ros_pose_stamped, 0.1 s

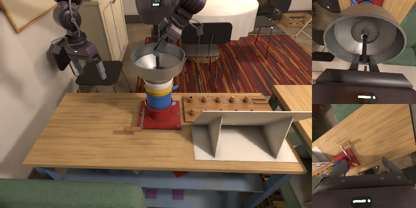R 494 -307 300, 3 8 -100, -44 -90 -8, 110. L 450 -43 363, -3 -57 -82, 100 -5 0, 26. Base. Camera 1072 -38 691, -71 -2 -70, 1 100 -4
right_pose: {position: {x: 0.4939, y: -0.3065, z: 0.3001}, orientation: {x: -0.974, y: 0.225, z: -0.006, w: 0.040}}
right_gripper: {position: 0.1096}
left_pose: {position: {x: 0.4495, y: -0.0431, z: 0.3633}, orientation: {x: 0.692, y: 0.657, z: -0.215, w: 0.208}}
left_gripper: {position: 0.0264}
base: {forward: 0.0000, left: 0.0000, turn_left: 0.000}

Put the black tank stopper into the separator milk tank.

right_pose: {position: {x: 0.4940, y: -0.3066, z: 0.3002}, orientation: {x: -0.974, y: 0.224, z: -0.005, w: 0.040}}
left_pose: {position: {x: 0.4495, y: -0.0432, z: 0.3569}, orientation: {x: 0.693, y: 0.658, z: -0.214, w: 0.204}}
left_gripper: {position: 0.0176}
base: {forward: 0.0001, left: 0.0001, turn_left: 0.000}
